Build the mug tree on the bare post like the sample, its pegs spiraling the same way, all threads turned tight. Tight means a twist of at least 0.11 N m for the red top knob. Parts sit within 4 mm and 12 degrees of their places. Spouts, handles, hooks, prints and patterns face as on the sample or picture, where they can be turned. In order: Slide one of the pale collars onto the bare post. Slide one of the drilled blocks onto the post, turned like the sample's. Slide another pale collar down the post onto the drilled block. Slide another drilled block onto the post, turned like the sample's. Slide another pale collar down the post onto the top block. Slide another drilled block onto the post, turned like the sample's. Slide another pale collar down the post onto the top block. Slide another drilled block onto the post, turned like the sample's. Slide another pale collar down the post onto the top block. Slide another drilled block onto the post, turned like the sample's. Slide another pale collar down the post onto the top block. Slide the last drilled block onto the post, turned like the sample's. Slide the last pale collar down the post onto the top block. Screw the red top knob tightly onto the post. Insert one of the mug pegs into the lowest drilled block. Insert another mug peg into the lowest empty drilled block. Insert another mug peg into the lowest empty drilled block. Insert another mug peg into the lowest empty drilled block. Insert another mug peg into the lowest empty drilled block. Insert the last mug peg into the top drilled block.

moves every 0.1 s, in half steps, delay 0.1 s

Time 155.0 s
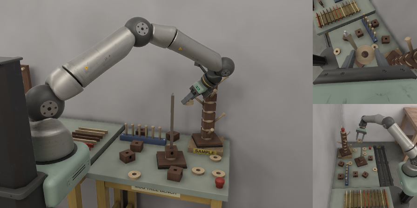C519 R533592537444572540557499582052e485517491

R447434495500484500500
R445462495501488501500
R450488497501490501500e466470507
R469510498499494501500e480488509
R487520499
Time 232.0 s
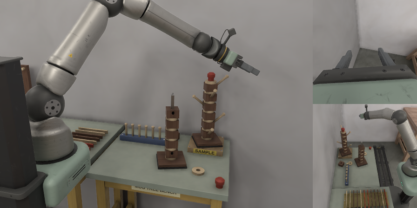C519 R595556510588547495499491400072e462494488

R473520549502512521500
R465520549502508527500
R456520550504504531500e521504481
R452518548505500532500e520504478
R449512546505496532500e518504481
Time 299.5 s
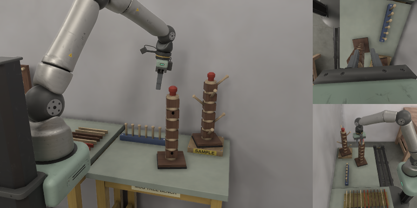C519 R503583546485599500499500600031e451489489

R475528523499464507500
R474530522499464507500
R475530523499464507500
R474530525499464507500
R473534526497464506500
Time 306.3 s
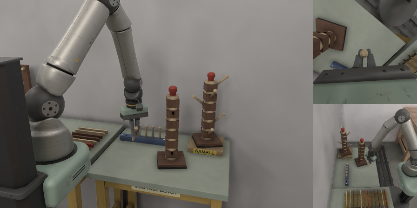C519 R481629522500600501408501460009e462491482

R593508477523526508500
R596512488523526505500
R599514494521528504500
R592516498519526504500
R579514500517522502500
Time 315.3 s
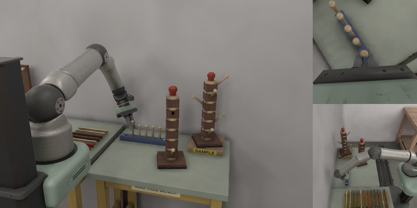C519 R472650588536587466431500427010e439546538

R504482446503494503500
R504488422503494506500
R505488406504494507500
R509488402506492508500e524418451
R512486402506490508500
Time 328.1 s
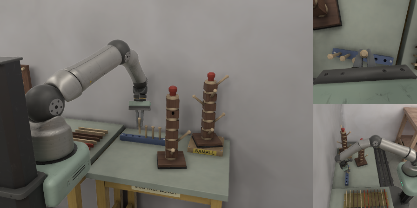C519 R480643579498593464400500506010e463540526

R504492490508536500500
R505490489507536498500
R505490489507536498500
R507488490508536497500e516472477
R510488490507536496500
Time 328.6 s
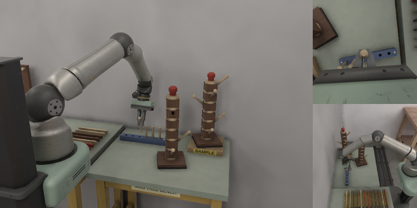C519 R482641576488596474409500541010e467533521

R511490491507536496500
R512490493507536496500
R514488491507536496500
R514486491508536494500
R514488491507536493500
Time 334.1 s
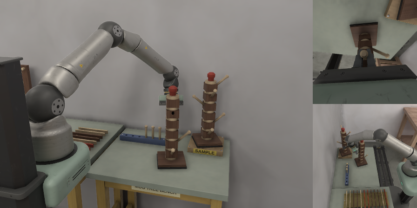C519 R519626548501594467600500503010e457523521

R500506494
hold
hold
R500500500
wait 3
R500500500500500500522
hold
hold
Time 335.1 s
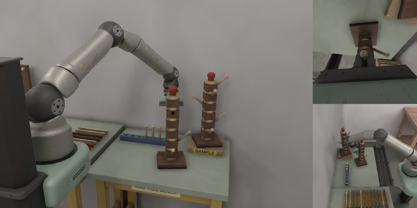C519 R519627547501594467600500503015e457523521

hold
R500496503
R500488506
R499474516
R497458530503502500500
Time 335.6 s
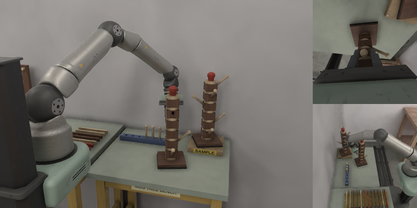C519 R519625548501594467600500503032e457522521

R496452537508506500500
R493462537517512499500
R490480534523516499494
R486494533527518498500
R480506533530520498500
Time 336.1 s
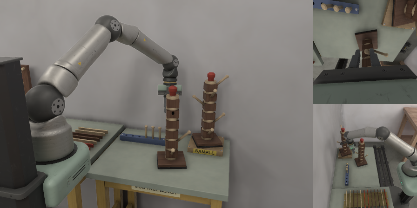C519 R517616558499598480600500493026e456517519

R473516538531520496500
R465528541531520496500
R459536544532518495500
R458540542532518492500
R453546544531518490500
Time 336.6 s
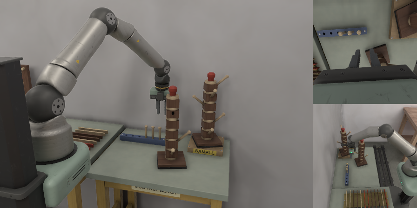C519 R508623569503599510597500474026e452511515

R451548547531518490500
R451548547529518489500
R451548544528518488500
R452548543528516488500
R463540534524514489500
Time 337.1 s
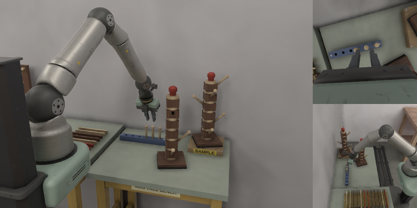C519 R494636582517592536591500458026e450510516

R477526522515510492500
R485512513510504495500
R495504506
hold
R499500501500500500500
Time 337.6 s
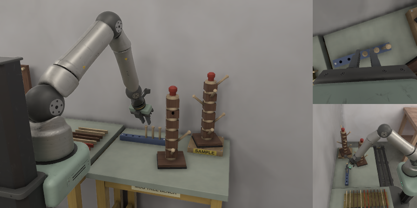C519 R490641586524586544588500452026e457514515

hold
hold
R500512500
R500526500
R501544501
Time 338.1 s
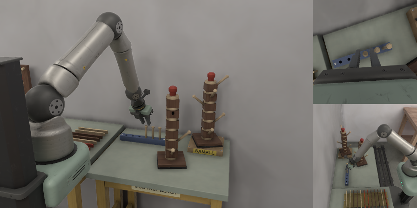C519 R489643586524587544588500452026e458515515

R501556501
R500552500
R500538500
R500522500
R499514499500500500474
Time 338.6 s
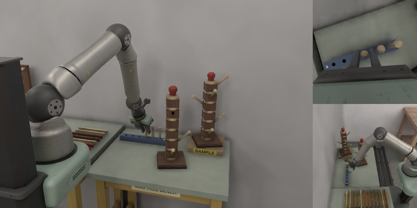C519 R489655586524587544588500452026e465525518

R500506500
R500504500
hold
hold
hold
hold
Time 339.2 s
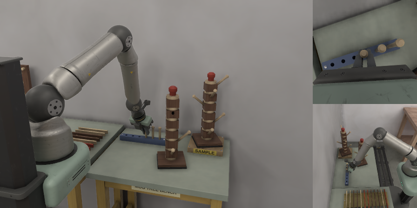C519 R489656586524586544588500452010e466526518

R500490500
R500476500
R500458497499498501500
R500450494499494501500
R501458487494486503500
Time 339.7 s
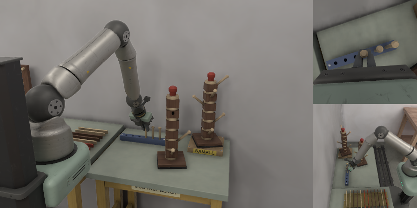C519 R489650586523587544588500453010e464522517

R501470482490478505500
R502476477489472503500
R502474472487468505500
R500474470486466503500
R502474472486466503500e502480480
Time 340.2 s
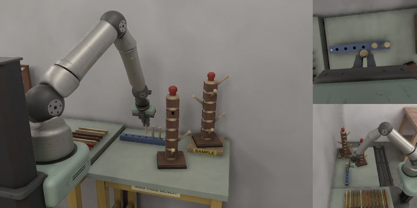C519 R490641580509591539597500477010e462513512

R503472470487466502500
R505474469486468500500
R503474470486468500500
R503474470486466500500
R505472469486466498500
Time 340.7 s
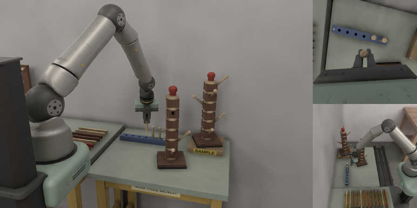C519 R490634571497596528600500509010e462508507

R505472469486466498500
R506474470486466498500
R506474470487466496500
R506474470487468493500
R507472469487468493500
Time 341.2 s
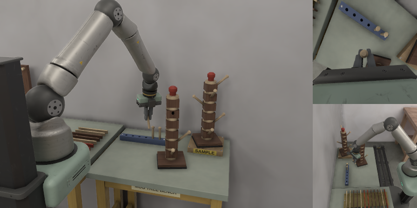C519 R492626563494599514591500541010e460503503

R506472470487466493500
R506472470488466492500
R508472471488466492500
R509474470488466492500
R509474470490468490500e489480482
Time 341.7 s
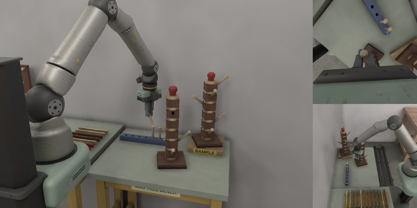C519 R494618554499600501573500568010e456499500

R509472470491468489500
R510470471491466489500
R509472473491466489500
R509472473493466488500
R509472473495468487500
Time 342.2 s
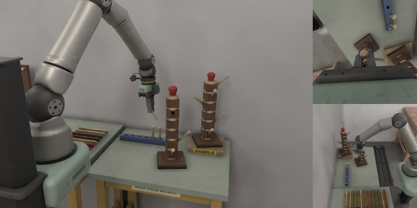C519 R496610546510599494547500588010e451493495

R509472473495468487500
R509472473495466487500
R510470474495466487500
R510470474497468486500
R508474477498470487500
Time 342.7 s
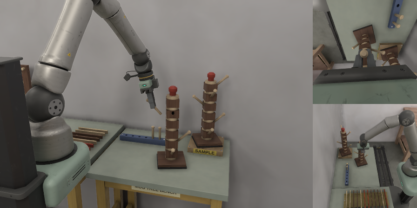C519 R499602538524597496517500599010e445486488

R508478480498474490500
R507484484500482492500
R505490491500488494500
R500496497
R500498500
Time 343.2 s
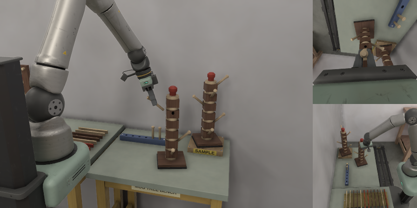C519 R501598534532595500498501600010e441482481

hold
hold
R499512501
R497526500
R497536500
R496542499500498500500
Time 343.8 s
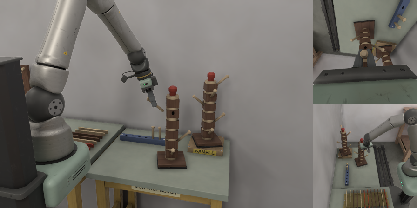C519 R500600534532595500498501600010e441482482

R500540500
R507530501
R511520500
R514514500
R516512501
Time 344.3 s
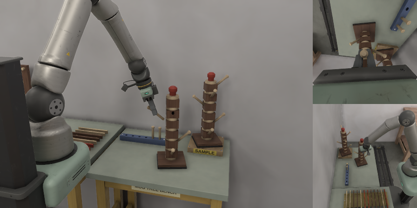C519 R501610534532595500497501600010e444486488

R516512501
R516514501
R516514501
R514514500
R513512501
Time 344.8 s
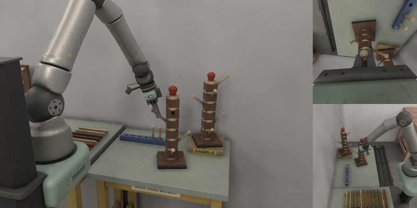C519 R505613535533595501497500600010e447488491

R508508500
R506506500
R503504500
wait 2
R500500500
hold
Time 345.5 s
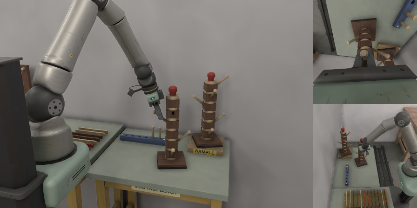C519 R507614535533595500497501600010e449490492

hold
hold
R501500501500500500522
hold
hold
hold
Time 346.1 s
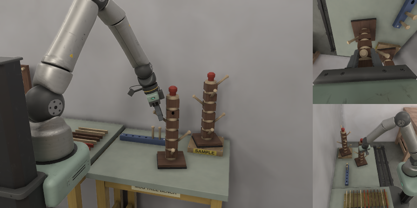C519 R508614535532595500497500600032e449490492

R497498500
R493488499
R483474498
R469456501501496501500
R459448506500490503500
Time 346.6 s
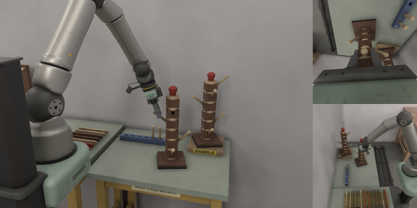C519 R505610535532595501497500600032e447488490

R455458510499482507500
R455474516498474511500
R462488520498468511500
R471498522496466513500
R482510525495468514500
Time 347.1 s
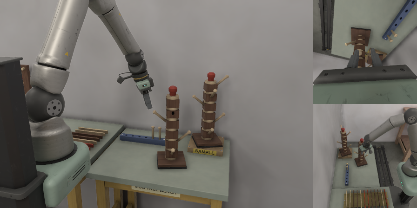C519 R493602539524597506474501597032e443482481

R490516526496468513500
R491518527496466513500
R492520526493466513500
R497524527492468512500
R497524527492466512500
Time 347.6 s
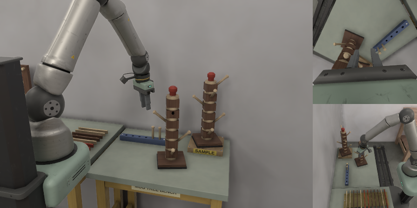C519 R490607546509599506445500583032e452487483

R497524527492466512500
R501524525492468509500
R502526527492468509500
R502526527489466509500
R502526527488466507500e536544528
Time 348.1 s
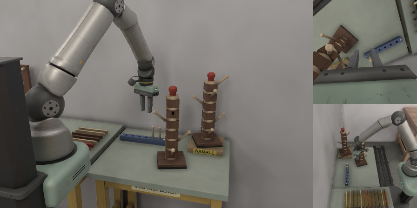C519 R490614553499600498421500561032e462495490

R502526527489468506500e532544530
R507526525489468506500
R505528527489466506500
R505528527487466505500
R507526525486468503500
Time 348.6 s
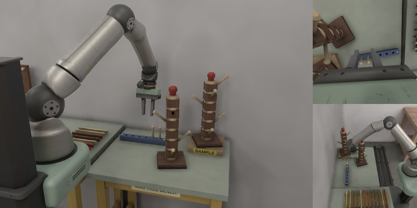C519 R492621561495599485405500533032e471508499

R507526525487468502500
R507528525487468502500
R508528527486466500500
R508528527486466500500
R508526527487468499500
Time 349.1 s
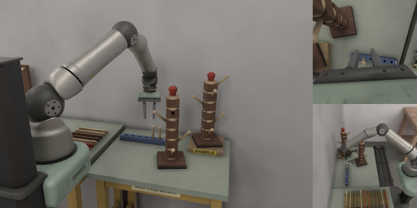C519 R494629568500596471400500501032e472522511

R511526527487468499500
R511526527486466498500
R511528527487466496500
R509526528489466495500
R509524528489468495500
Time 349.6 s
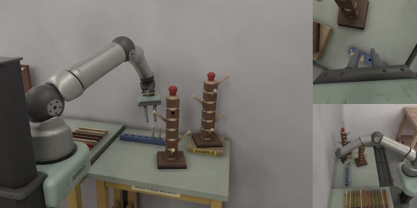C519 R496636575512591461405500469032e469537522

R509524525489470495500
R508520521491476495500
R506514514494484495500
R503508508497490497500
hold
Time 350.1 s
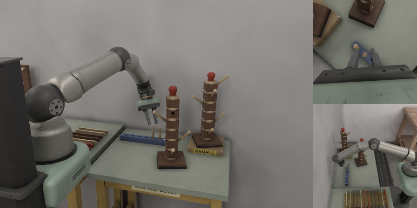C519 R498641581525587457414500449032e463547529

hold
R500512500
R501526501
R501544501
R500556500
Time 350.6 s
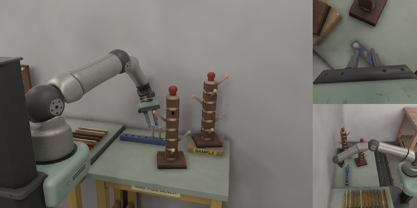C519 R499645581526587457415500448032e463550529

R500552500
R500538503
R499524501
R500514500500498500468
R500506500
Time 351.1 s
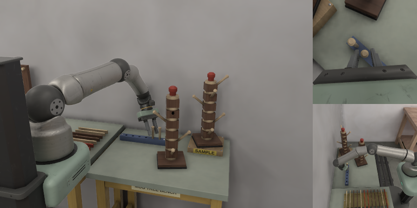C519 R499656582526587457415500448032e462559531

hold
R500502500
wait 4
R500490500
R501476499
R500458497e508462488
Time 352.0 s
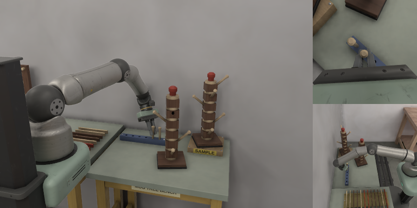C519 R499656582526587457415500447010e462559531

R498446490501502501500e512446484
R495444470504504501500e517420473
R490448449507506504500
R486446433509506505500
R483444424510508507500
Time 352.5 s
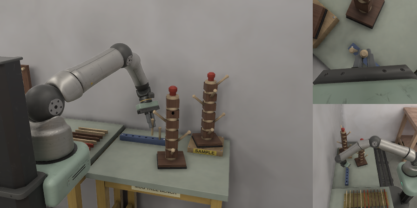C519 R497642575524588460414501449010e466541525

R482442420512510508500
R485442420513510509500
R485442423513512509500
R485442423516512509500
R485442423519514509500e497416401
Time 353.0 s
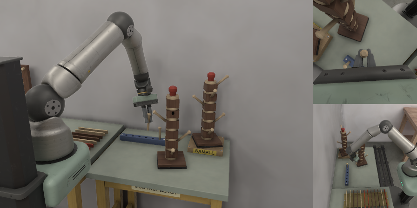C519 R493626553515594470410501457010e469512505

R485442423522516509500
R490442422523516511500
R496442425523516511500
R512442426524516509500
R526442431526516508500
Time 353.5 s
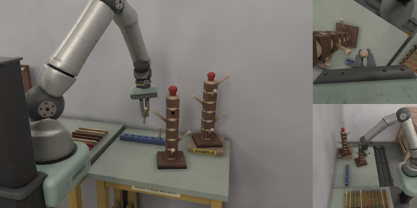C519 R490610532504599489404500471010e464490477

R543444439526516508500
R561446450527514506500
R575448466528514505500
R580450479528516505500
R580456490527516503500
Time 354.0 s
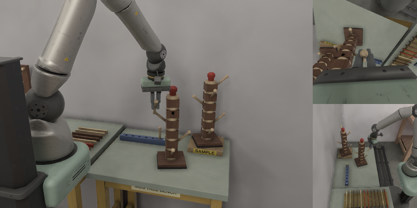C519 R503595517498599515401501485010e457481454

R573462498523514502500e527512462
R552474502516510501500
R533486503510506501500
R514494502
hold
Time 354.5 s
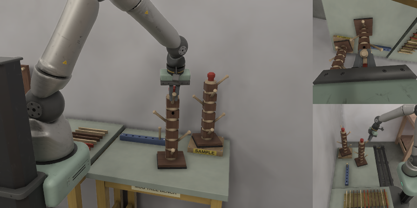C519 R520586516499594533400500496010e462483446

R500500500501500499500
hold
hold
hold
hold
R499500501
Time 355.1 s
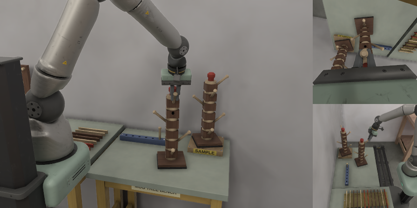C519 R520586516499594534400500496010e462483446

hold
hold
hold
R500512500
R500524497
R500536497
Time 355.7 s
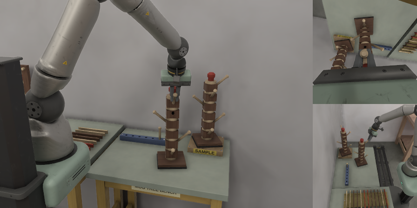C519 R520588516499594534400501496010e462484446

R500542497
R501538501
R502528507
R500520511
R499514513
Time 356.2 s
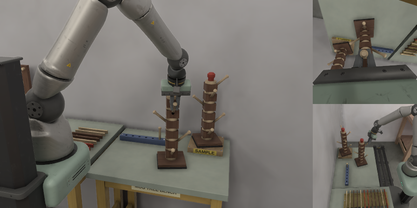C519 R520597516499594534400500496010e468487446

R498512514
R499512516
R501514517
R501514517
R500512514
